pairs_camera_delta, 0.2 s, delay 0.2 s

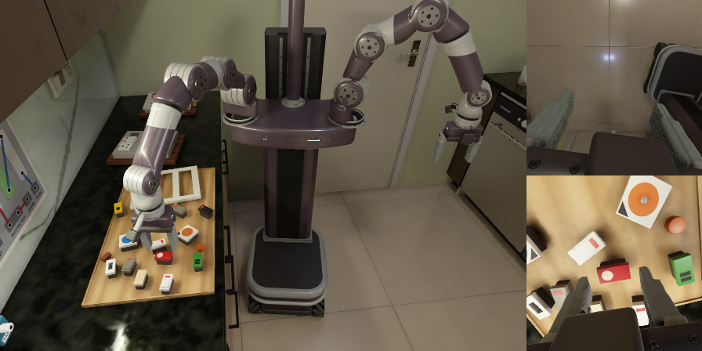R -276 187 905, 1 79 62, 100 0 -2, 59. L 624 -61 1102, 2 79 61, -100 -3 6, 94. Base. Camera 770, -2 -79 -61

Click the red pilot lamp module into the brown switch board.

R: position x=+0 y=+3 z=+1 rotation rx=-0.4 ry=+0.0 rz=-0.1 | L: position x=+0 y=+0 z=+0 rotation rx=-0.1 ry=+0.0 rz=+0.0 | base forward=+0 left=+0 turn_left=+0.0
